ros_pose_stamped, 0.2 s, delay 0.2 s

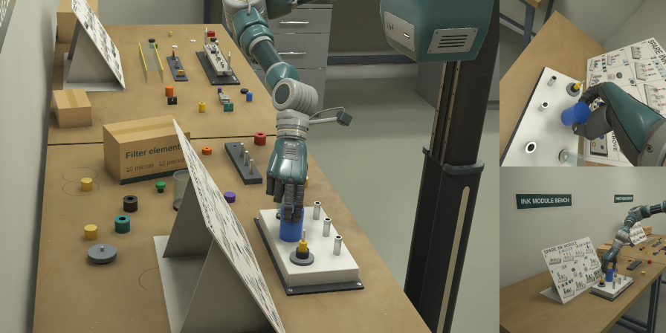R 399 204 99, 1 -1 -100, 37 93 -1, 41, tips 15 20 125, 24 77 126, 6 76 126, -10 40 65, -21 39 60. Base. Camera 891 1407 803, -28 -86 -43, -95 29 5
pose: {position: {x: 0.3994, y: 0.2041, z: 0.0992}, orientation: {x: 0.190, y: 0.982, z: -0.006, w: 0.007}}
gripper: {position: 0.0414}
thumb: {thumb_x: 0.0148, thumb_y: 0.0202, thumb_z: 0.1248}
index: {index_x: 0.0239, index_y: 0.0768, index_z: 0.1258}
middle: {middle_x: 0.0062, middle_y: 0.0764, middle_z: 0.1262}
ring: {ring_x: -0.0099, ring_y: 0.0405, ring_z: 0.0655}
little: {little_x: -0.0213, little_y: 0.0391, little_z: 0.0598}
base: {forward: 0.0000, left: 0.0000, turn_left: 0.000}

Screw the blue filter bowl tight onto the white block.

pose: {position: {x: 0.3991, y: 0.2050, z: 0.1000}, orientation: {x: 0.152, y: 0.988, z: -0.002, w: 0.002}}
gripper: {position: 0.0237}
thumb: {thumb_x: 0.0164, thumb_y: 0.0413, thumb_z: 0.1193}
index: {index_x: 0.0227, index_y: 0.0662, index_z: 0.1236}
middle: {middle_x: 0.0060, middle_y: 0.0648, middle_z: 0.1220}
ring: {ring_x: -0.0099, ring_y: 0.0405, ring_z: 0.0626}
little: {little_x: -0.0208, little_y: 0.0391, little_z: 0.0568}
base: {forward: -0.0001, left: 0.0000, turn_left: 0.000}
